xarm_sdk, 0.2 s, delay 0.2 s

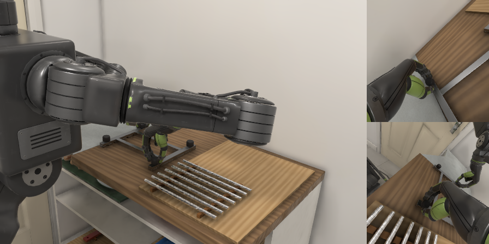R 383 -79 35, 0 -1 -100, -1 100 -1, 18, tips 15 29 124, 24 62 126, 6 63 125, -10 41 58, -21 41 53. L 549 154 32, -2 0 -100, -99 14 2, 18, tips 14 -30 124, 24 -64 125, 6 -63 125, -10 -41 57, -21 -40 52. Base. Camera -285 -731 524, 72 59 -37, 65 -76 4
right.set_servo_cartesian([383.2, -79.4, 35.4, -179.7, 0.0, -179.2])
right.set_gripper_position(162)
right.move_thumb(15.0, 29.3, 124.0)
right.move_index(24.4, 62.0, 125.6)
right.move_middle(6.1, 63.3, 124.5)
right.move_ring(-9.9, 40.7, 57.8)
right.move_little(-21.4, 40.7, 52.6)
left.set_servo_cartesian([548.6, 154.2, 32.0, 179.1, 0.0, -97.8])
left.set_gripper_position(162)
left.move_thumb(14.5, -30.2, 124.0)
left.move_index(24.0, -63.7, 125.0)
left.move_middle(6.5, -63.2, 124.9)
left.move_ring(-9.6, -40.8, 57.5)
left.move_little(-21.3, -40.3, 52.2)
base.move(0.0, 0.0, 0.0)

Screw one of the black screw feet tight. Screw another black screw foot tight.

right.set_servo_cartesian([382.9, -79.2, 35.4, -179.7, 0.0, -202.4])
right.set_gripper_position(30)
right.move_thumb(17.9, 40.7, 121.1)
right.move_index(22.4, 54.0, 123.5)
right.move_middle(6.0, 60.3, 123.5)
right.move_ring(-10.1, 42.5, 56.1)
right.move_little(-21.4, 41.6, 50.9)
left.set_servo_cartesian([549.4, 153.5, 33.5, 179.6, -0.4, -125.1])
left.set_gripper_position(30)
left.move_thumb(16.6, -44.3, 120.0)
left.move_index(23.0, -55.7, 122.9)
left.move_middle(5.5, -56.2, 122.9)
left.move_ring(-10.1, -41.6, 56.2)
left.move_little(-21.3, -41.3, 51.2)
